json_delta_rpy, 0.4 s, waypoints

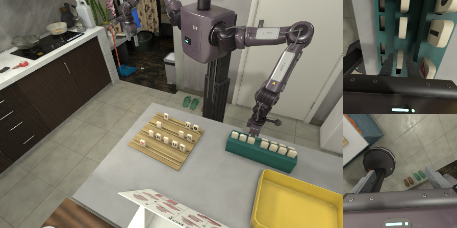R 354 -370 390, 0 0 -100, 0 -100 0, 110. L 129 537 89, 0 0 -100, 88 47 0, 28. Base. Camera 826 894 943, -36 -63 -69, -83 55 -6

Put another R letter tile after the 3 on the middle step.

{"right": {"position": {"x": 0.2, "y": 0.4, "z": 0.1}}, "left": {"position": {"x": 2.9, "y": -2.6, "z": 43.8}, "rotation": {"roll": 0.0, "pitch": -0.1, "yaw": 0.0}}, "base": {"forward": 0.0, "left": -0.1, "turn_left": 0.0}}
